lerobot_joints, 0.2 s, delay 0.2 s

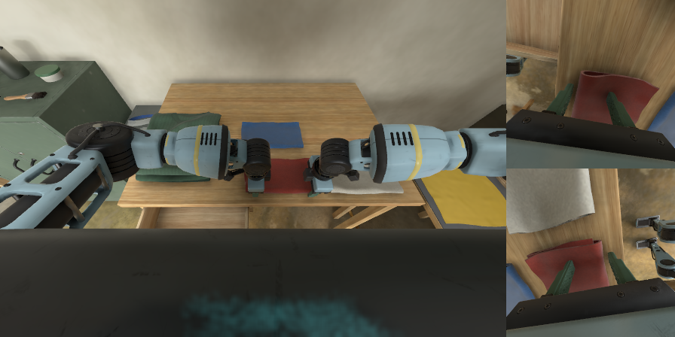R joints 106 44 -115 114 66 -64 -12, 433 -203 811, 13 0 -99, -99 -1 -13, 62. L joints 95 11 -101 95 65 -78 -1, 434 -7 808, 12 1 -99, 99 0 12, 62. Torso joints 452. Base. Head 0 57. Camera 156 0 1353, 54 0 -84, 0 -100 0
{"right_j1.pos": 105.8, "right_j2.pos": 43.6, "right_j3.pos": -115.2, "right_j4.pos": 114.0, "right_j5.pos": 65.5, "right_j6.pos": -64.0, "right_j7.pos": -12.2, "right_grip.pos": 57, "left_j1.pos": 94.5, "left_j2.pos": 11.1, "left_j3.pos": -101.0, "left_j4.pos": 94.8, "left_j5.pos": 64.9, "left_j6.pos": -77.9, "left_j7.pos": -1.0, "left_grip.pos": 56, "t1.pos": 452.0, "forward.pos": 0.0, "left.pos": 0.0, "turn_left.pos": 0.0, "pan.pos": 0.0, "tilt.pos": 57.4}

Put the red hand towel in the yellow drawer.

{"right_j1.pos": 104.6, "right_j2.pos": 43.1, "right_j3.pos": -115.5, "right_j4.pos": 113.3, "right_j5.pos": 63.9, "right_j6.pos": -63.2, "right_j7.pos": -11.6, "right_grip.pos": 57, "left_j1.pos": 93.8, "left_j2.pos": 10.8, "left_j3.pos": -101.7, "left_j4.pos": 94.4, "left_j5.pos": 63.3, "left_j6.pos": -77.3, "left_j7.pos": -0.3, "left_grip.pos": 56, "t1.pos": 452.0, "forward.pos": 0.1, "left.pos": -0.2, "turn_left.pos": 0.0, "pan.pos": 0.0, "tilt.pos": 57.4}
